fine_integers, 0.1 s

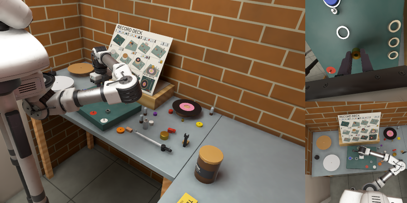R 582 111 102, 0 -1 -100, 99 11 0, 22. Base. Camera 35 -829 719, 60 60 -52, 74 -67 8
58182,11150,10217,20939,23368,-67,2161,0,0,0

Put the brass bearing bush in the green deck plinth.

55895,14949,9817,20952,23405,-55,48,-11,-5,1
